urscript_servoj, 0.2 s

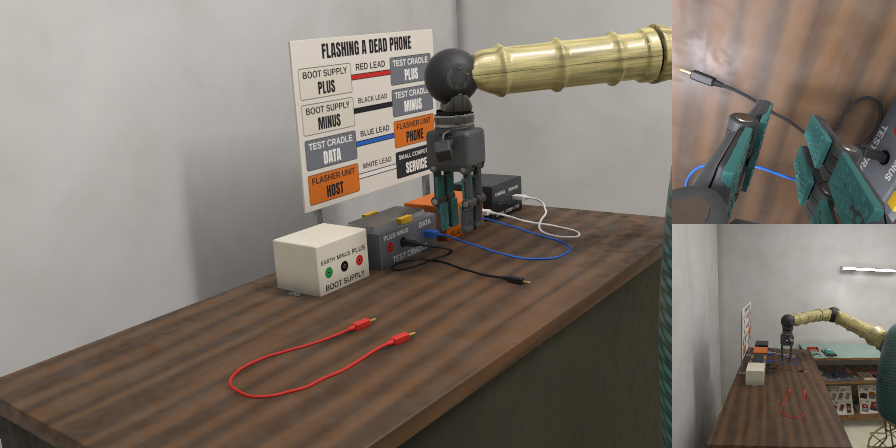R joints 110 56 76 111 -79 -89 -44, 689 -270 94, 0 -1 -100, 99 13 0, 32. Torso joints 623. Base. Camera -106 685 400, 74 -63 -24, -67 -74 -8
servoj([1.9207, 0.9748, 1.3318, 1.9355, -1.3776, -1.5612, -0.7679])
rq_move(182)
set_torso([0.623])
set_base([0.000, 0.000, 0.0000])

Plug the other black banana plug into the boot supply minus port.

servoj([1.9096, 0.9955, 1.3475, 1.9746, -1.3832, -1.5679, -1.0247])
set_torso([0.624])
set_base([0.000, 0.000, 0.0005])
